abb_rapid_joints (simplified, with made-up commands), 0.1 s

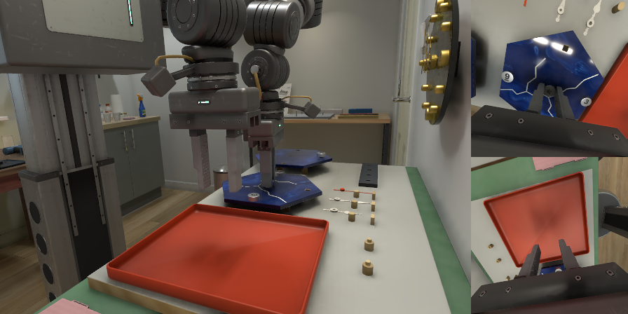R joints 92 11 -110 97 -71 -1 76, 495 -85 115, 0 0 -100, -99 -17 0, 37. L joints 83 15 -109 101 -71 -10 12, 461 112 58, 0 0 -100, 28 -96 0, 21. Torso joints 841. Base. Camera 737 -382 234, -57 79 -22, 82 57 -5
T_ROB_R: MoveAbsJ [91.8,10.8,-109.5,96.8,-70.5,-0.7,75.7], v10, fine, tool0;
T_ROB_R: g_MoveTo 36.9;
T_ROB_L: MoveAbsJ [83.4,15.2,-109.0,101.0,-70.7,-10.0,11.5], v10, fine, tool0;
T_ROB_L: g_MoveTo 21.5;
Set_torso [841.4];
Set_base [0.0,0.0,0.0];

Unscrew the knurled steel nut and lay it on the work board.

T_ROB_R: MoveAbsJ [91.8,10.9,-109.5,96.8,-70.5,-0.7,75.7], v10, fine, tool0;
T_ROB_L: MoveAbsJ [83.3,15.3,-108.6,101.0,-71.0,-10.1,44.0], v20, fine, tool0;
T_ROB_L: g_MoveTo 0.3;
